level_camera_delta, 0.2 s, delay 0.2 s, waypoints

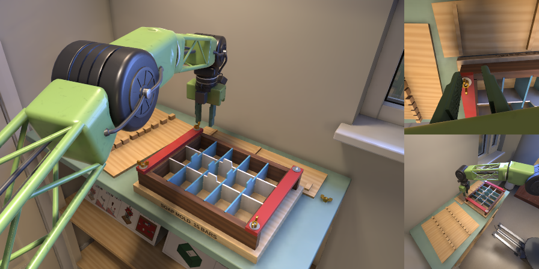R 22 527 866, 0 100 -1, 90 0 -43, 35. Base. Camera 632, 1 55 84, 100 -3 0

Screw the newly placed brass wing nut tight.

R505500460501482500499 B500500500
